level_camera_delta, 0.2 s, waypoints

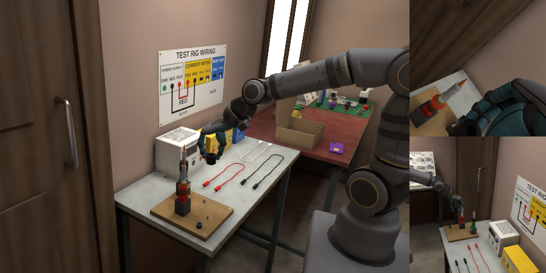R 36 356 730, 0 100 0, -93 0 36, 21, tips 13 21 104, 20 55 106, 5 55 105. Base. Camera 559, 2 38 92, 100 -5 0

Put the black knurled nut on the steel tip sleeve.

R468478494500476500485t500505499i500497499m500498499 B500500500
